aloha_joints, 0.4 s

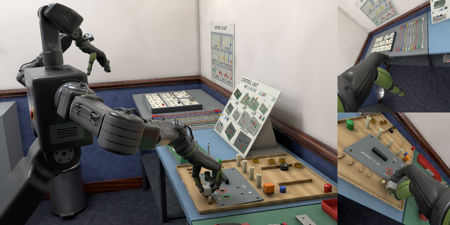R joints 70 88 -92 130 39 -59 72, 385 -365 42, -2 -1 -100, 97 -23 -2, 16, tips 15 31 124, 24 61 125, 6 62 125, -10 40 59, -21 40 53. L joints 108 104 -65 117 86 -99 29, 299 500 322, 0 0 -100, -94 -35 0, 96, tips 15 12 123, 21 -106 124, 4 -106 125, -13 -107 122, -28 -104 102. Torso joints 358. Base. Camera -176 -1339 579, 40 88 -25, 90 -42 -5
[1.892, 1.815, -1.133, 2.044, 1.500, -1.727, 0.512, 1.00, 0.015, 0.012, 0.123, 0.021, -0.106, 0.124, 0.004, -0.106, 0.125, -0.013, -0.107, 0.122, -0.028, -0.104, 0.102, 1.224, 1.530, -1.602, 2.265, 0.688, -1.031, 1.251, 0.17, 0.015, 0.031, 0.124, 0.024, 0.061, 0.125, 0.006, 0.062, 0.125, -0.010, 0.040, 0.059, -0.021, 0.040, 0.053, 0.358, 0.000, 0.000, 0.000]

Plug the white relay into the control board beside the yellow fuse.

[1.891, 1.815, -1.133, 2.043, 1.500, -1.726, 0.512, 1.00, 0.015, 0.012, 0.123, 0.021, -0.106, 0.124, 0.004, -0.106, 0.125, -0.013, -0.107, 0.122, -0.028, -0.104, 0.102, 1.315, 1.566, -1.485, 2.316, 0.888, -1.129, 1.120, 0.02, 0.018, 0.055, 0.114, 0.021, 0.048, 0.121, 0.006, 0.051, 0.120, -0.010, 0.042, 0.057, -0.021, 0.041, 0.051, 0.358, 0.000, 0.000, 0.000]
